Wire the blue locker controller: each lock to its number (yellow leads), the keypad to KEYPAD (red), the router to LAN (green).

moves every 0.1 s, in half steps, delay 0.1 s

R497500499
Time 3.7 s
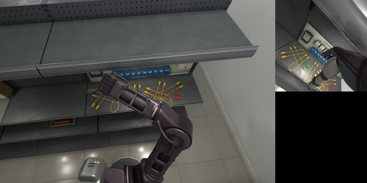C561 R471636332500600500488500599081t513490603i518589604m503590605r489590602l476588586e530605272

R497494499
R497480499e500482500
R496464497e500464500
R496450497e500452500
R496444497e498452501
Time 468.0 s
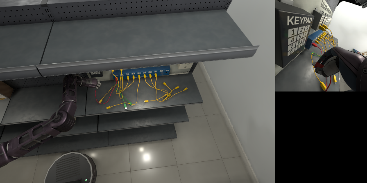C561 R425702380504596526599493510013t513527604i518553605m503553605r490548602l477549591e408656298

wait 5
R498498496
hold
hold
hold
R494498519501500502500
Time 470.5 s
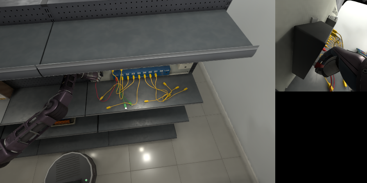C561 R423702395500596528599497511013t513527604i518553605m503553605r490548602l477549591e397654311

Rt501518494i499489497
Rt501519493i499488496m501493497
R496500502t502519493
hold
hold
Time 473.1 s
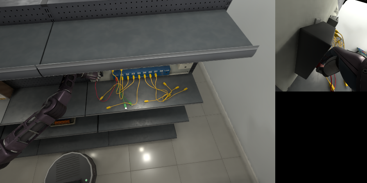C561 R422702396499596528599498511012t511529604i515554606m504553606r489547602l477547591e395654314

R490504519t508540474r502493497
hold
Ri499473488m501484493
R489504517
hold
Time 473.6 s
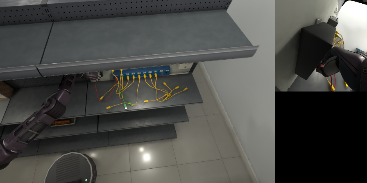C561 R422702396500596528599497511011t510529604i518553606m504553606r489548603l477547591e394654315

hold
R486504521
R486506521
R485506519
R485506519501498502500
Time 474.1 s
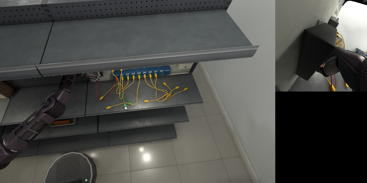C561 R422702397500596528599497510011t510529604i518553606m504553606r489548603l477547591e393654316

hold
hold
hold
R484506522
R485506523500498500500
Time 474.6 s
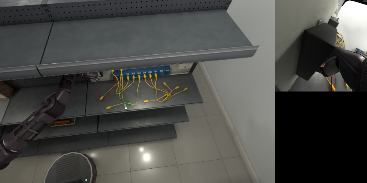C561 R422702397500596527599497510011t510529604i518553606m504553606r489548603l477547591e393655316

hold
hold
R484506522
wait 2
R489504514
R492502506t509540475r501493497l500499500
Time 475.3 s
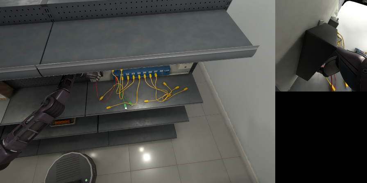C561 R422702397501596527599497510011t510529604i517553606m504554606r489548603l477547591e392655317

R496500500t507531484i499481492m500489495r501498498l500503501
R497500495t504508496i500496497m499499498r500505500l499508501
R497500495t502491500i500506499m499506499r500508500l500515500
R497498495t502488500i501507499m499507499r500512500
Rt502487501i500507500m500506500r500511500
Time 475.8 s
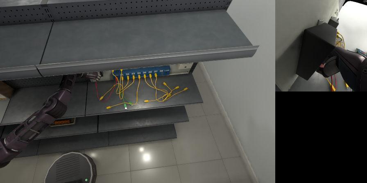C561 R422702397500596527599497511018t512526603i517557605m503557605r489554602l476557592e395654314

Rt501493501m500503500r501506500l500503500
Rt500498500i500501500
R500498496t500501500i500499500l500501500
R500490491m500499500
R499480485
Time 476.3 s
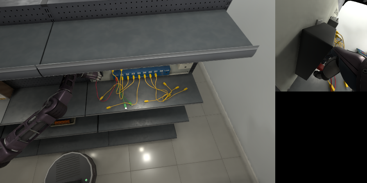C561 R423702396500596527599497511031t513517604i517561605m503561605r490562602l477563592e396654313

R498468474
R500462469
R500472473
R499488485
R497498495
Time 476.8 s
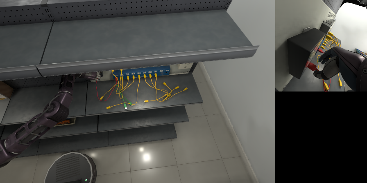C561 R423695391500596528599497511030t513518604i517561605m503560605r490562602l477563592e401652307

hold
hold
hold
R495490491503500501500t500503500i500497500m500498500r500497500l500497500
R493482483505502506500t500509499i500496500
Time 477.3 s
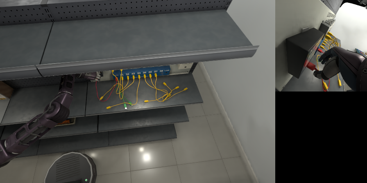C561 R423695391500596527599497511030t513518604i517561605m503560605r490562602l477563592e401652307

R485476467518504518500t500502500i500498500l500498500
R479476450529508530500t501512497i500495499m500496499
R471482436537508537500t500497500i500500501m500499500
R467488432542506537500i500501501
R458496427544504533500
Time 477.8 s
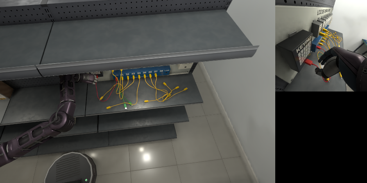C561 R418690381482586548598516508019t513525603i517557605m503557605r490559602l477560592e413659289

R449504423543498527500t499497501i500501500e534572388
R441514425531486508500
R438522429518474491500m500501500
R443524442499466476500e506516443
R454522459485462467500e503492471
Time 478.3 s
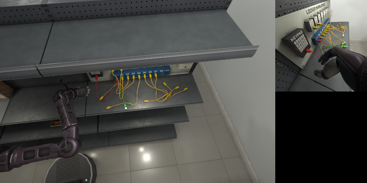C561 R406692365469569566595523520025t512520604i517558606m503558605r490559602l477560592e419671269

R462522475478462462500e504476491
R467522481473462462500e504472503
R469520484472462463500e499476516
R471516488472462463500e499476521
R475516491474468468500
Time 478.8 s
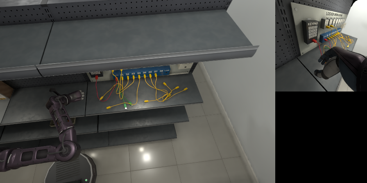C561 R397698356477589540586499552025t512520604i517558606m503558605r490559602l477560592e419665267

R478514493479474473500
R484510495486482482500
R489506497493490490500
R495502498496496497500
R497500499
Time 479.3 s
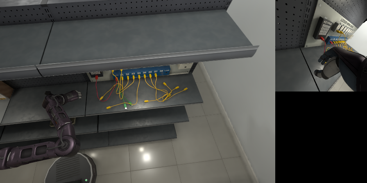C561 R394701354488596525575493566025t512520604i517558606m503558605r490559602l477560592e419664271

R497500499500500500500
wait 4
R498500501
hold
hold
hold
B500499500
B499496500
B498491500
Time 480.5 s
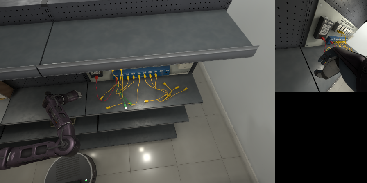C561 R394701354488596524574493567025t512520604i517558606m503558605r490559602l477560592e419664271

B498486500
B497480500
B496476500
B495472500
R497498499 B494467500
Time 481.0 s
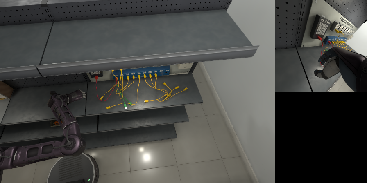C561 R402702355488596524574493567025t512520604i517558606m503558605r490559602l477560592e427664272

B494463500
B493460500
B493456500
B492452500
B491450500
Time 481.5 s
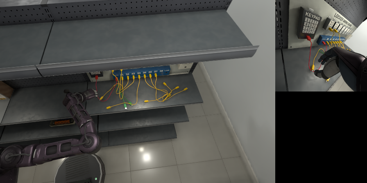C561 R422701358488596524574493566025t512520604i517558606m503558605r490559602l477560592e447664274

B491448500
B491444500
B490442500
B489441500
B489439500
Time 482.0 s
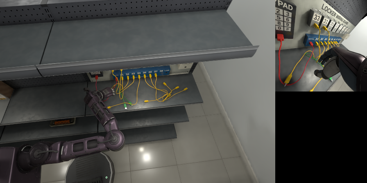C561 R454701361488596524574493567025t512520604i517558606m503558605r490559602l477560592e482664278

B490439500
B490438500
B490439500
B489439500
B489439500
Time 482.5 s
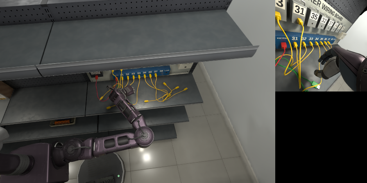C561 R487701365488596524574493567025t512520604i517558606m503558605r490559602l477560592e515664281

B490441500
B490442500
B491444500
B491445500
B491448500
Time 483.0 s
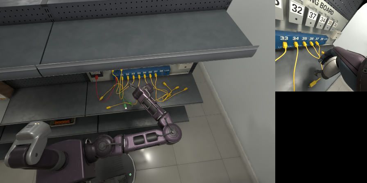C561 R518701368488596524574493567025t512520604i517558606m503558605r490559602l477560592e546664285

B491451500
B492455500
B493458500
B494462500
B494466500
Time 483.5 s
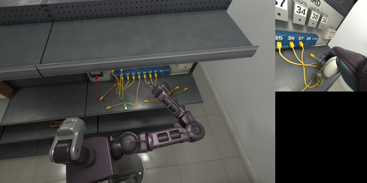C561 R541701370488596524574493567025t512520604i517558606m503558605r490559602l477560592e566664287

B495471500
B496475500
B497479500
B497484500
B498489500
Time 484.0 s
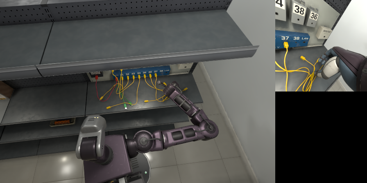C561 R557701372488596524574493567025t512520604i517558606m503558605r490559602l477560592e583664289

B499494500
hold
hold
hold
hold
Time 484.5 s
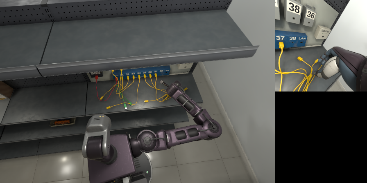C561 R559701373488596524574493567025t512520604i517558606m503558605r490559602l477560592e584664289

hold
R499502507505498502500
R499506516513494502500
R500514531522490504500
R502524542528488506500
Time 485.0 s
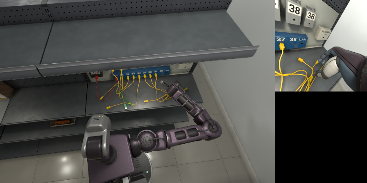C561 R559702375486595529573490568025t512520604i517558606m503558605r490559602l477560592e584664288

R500538556523490506500
R496548565513496504500
R489556569496506500500
R486556564480516497500
R486548550477518494500
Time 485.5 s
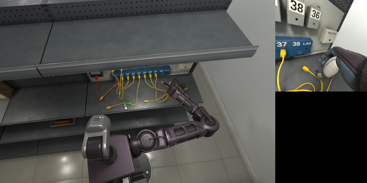C561 R559713390482591537571486568025t512520604i517558606m503558605r490559602l477560592e581663302

R488536533478514493500
R491524518484510495500
R496516509490506498500
R497510504
R496506502
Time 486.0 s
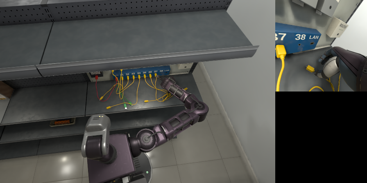C561 R557721397488596525578493563025t512520604i517558606m503558605r490559602l477560592e576663313

R498502501499500498500
R497502499
hold
hold
hold
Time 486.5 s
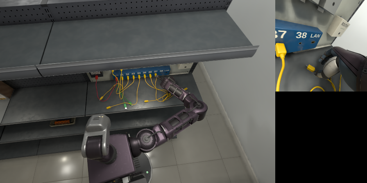C561 R557722397489596524577493563025t512520604i517558606m503558605r490559602l477560592e575663314

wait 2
R496508505
R493520508
R490528512
R490528512
R490524512
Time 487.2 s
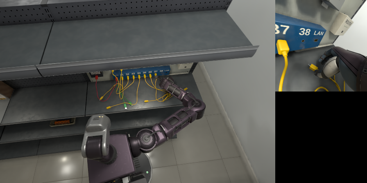C561 R556726399489596524577493563025t512520604i517558606m503558605r490559602l477560592e574664316

R493522508
R494518505
R495514503
R496510502
hold
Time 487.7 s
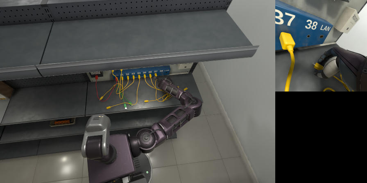C561 R555732401489596524578493563025t512520604i517558606m503558605r490559602l477560592e571666320

hold
Rt500505500i500494500m500496500r500495500l500495500
hold
Rt500505500i500493499m500496500r500495500l500495500
Rt500504500i500493499m500495500r500495500l500495500
Rt500504500i500494500r499495500l500495500
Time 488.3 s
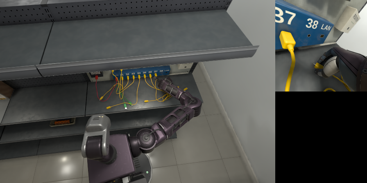C561 R555732401489596524577493563016t512525604i517553606m503555605r490554602l477556592e571666320

Rt500502500i500499500m500495500r499495500l500495500
Rt500499500i500501500m500495500r500495500l500494500
Rt500502499i500499499m500499500r500494500l500494500
Rt501509497i500493498m500500499r500496500l500496500
Rt502517494i500490497m500499498r500498500
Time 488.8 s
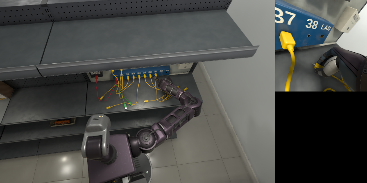C561 R555732401489596524577493563012t512525605i518550605m503550606r489546602l477546592e571666320

Rt502520493i499489497m500496498
Ri499489496r500498499
Rr500497499
hold
Ri499488496
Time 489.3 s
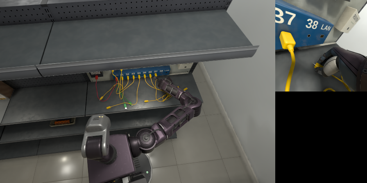C561 R555732401489596524577493563009t513528604i518550606m503550605r489545602l477546592e571666320

hold
hold
hold
R499496498t502520492i500486495m501495498r501497499l500499500
R499490498t502521492
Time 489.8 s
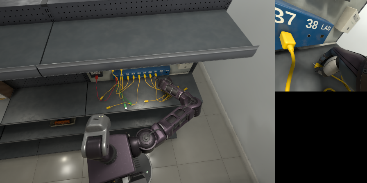C561 R555732401489596524577493563009t513528604i517550606m503550605r489545602l477546592e571666320

R497480499
R496472497e507486492
R496460493502502504500e511484486
R494448485504504507500
R487436466506506520500
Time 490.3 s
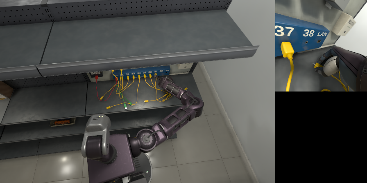C561 R554724400487596526578494562009t513528604i518549606m504550605r490545602l477545592e573663317

R480430449508508532500
R475434439503510546500
R470448434496510554500
R469464440487510557500
R471474448478512554500
